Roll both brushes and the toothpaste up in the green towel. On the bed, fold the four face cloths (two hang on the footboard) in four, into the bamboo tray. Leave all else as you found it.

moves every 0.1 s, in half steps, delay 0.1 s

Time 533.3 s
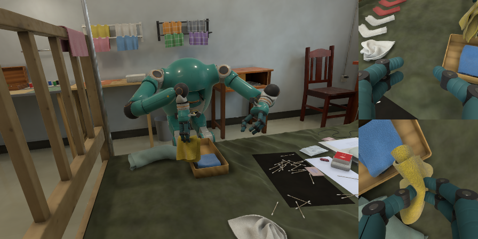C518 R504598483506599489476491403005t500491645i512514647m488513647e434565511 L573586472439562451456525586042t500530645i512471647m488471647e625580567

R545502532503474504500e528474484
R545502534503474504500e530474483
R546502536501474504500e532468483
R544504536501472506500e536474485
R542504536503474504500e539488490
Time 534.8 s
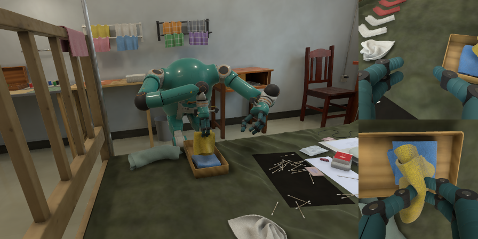C518 R525600500501600493518493402004t500491645i512514647m488513647e451553504 L573586472439562451456525586042t500530645i512471647m488471647e625580567

hold
hold
hold
hold
hold
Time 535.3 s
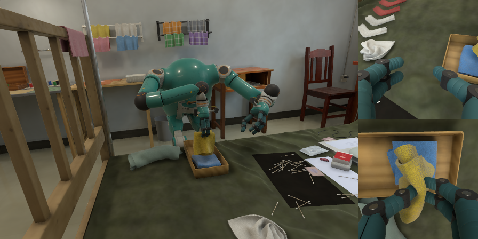C518 R525600500501600493518493402004t500491645i512514647m488513647e451553504 L573586472439562451456525586042t500530645i512471647m488471647e625580567

hold
hold
R501506504
R499512510
R499520520
R498526527498500498500
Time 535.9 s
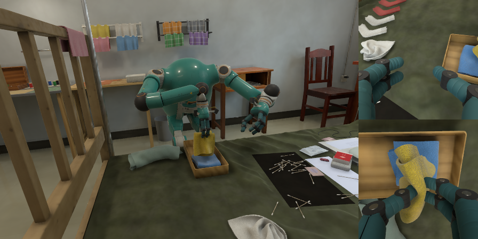C518 R525603502501600493518493402004t500491645i512514647m488513647e451555504 L573586472439562451456525586042t500530645i512471647m488471647e625580567

R496526529496498499500
R494524531494500499500
R495522533494500499500
R493522535492500499500
R493520535492500499500
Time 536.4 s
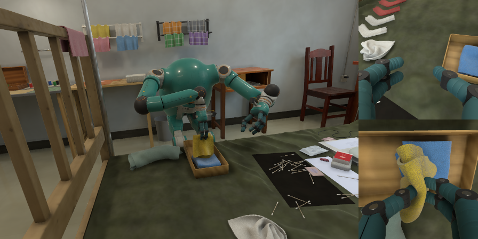C518 R524609510502599488518488402004t500492645i512514647m488513647e449559505 L573586472439562451456525586042t500530645i512471647m488471647e625580567

R493518537492500497500
R495520535492500497500
R495522535492500499500
R495522533494498499500
R493524533494498499500e503514506
